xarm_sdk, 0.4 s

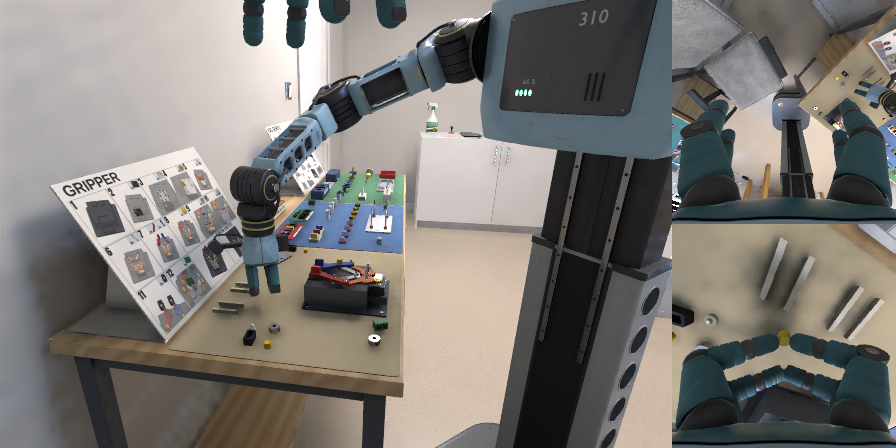R 489 -293 20, 0 0 -100, -23 -97 0, 8, tips 19 -12 109, 19 12 109, -19 7 108, -19 -7 108. L 563 86 448, 0 0 -100, 0 -100 0, 112, tips 19 66 131, 19 -66 131, -19 -66 131, -19 66 131. Base. Camera 695 350 401, -47 -82 -33, -87 50 0
right.set_servo_cartesian([489.0, -293.4, 20.1, 179.9, -0.2, -13.5])
right.set_gripper_position(59)
right.move_thumb(18.6, -11.5, 108.6)
right.move_index(18.6, 12.5, 109.0)
right.move_middle(-18.6, 6.8, 108.3)
right.move_ring(-18.6, -7.0, 108.3)
left.set_servo_cartesian([563.5, 86.5, 447.6, -179.9, 0.2, 0.1])
left.set_gripper_position(850)
left.move_thumb(18.6, 66.1, 131.0)
left.move_index(18.6, -66.1, 131.0)
left.move_middle(-18.6, -66.1, 131.0)
left.move_ring(-18.6, 66.2, 131.0)
base.move(0.0, 0.0, 0.0)

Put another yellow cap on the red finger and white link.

right.set_servo_cartesian([421.7, -256.9, 73.0, 180.1, 0.0, -31.7])
right.set_gripper_position(0)
right.move_thumb(18.6, -9.3, 108.0)
right.move_index(18.6, 9.2, 107.0)
right.move_middle(-18.6, 5.6, 107.9)
right.move_ring(-18.6, -5.8, 107.9)
left.set_servo_cartesian([563.0, 86.6, 447.8, -180.0, 0.1, 0.1])
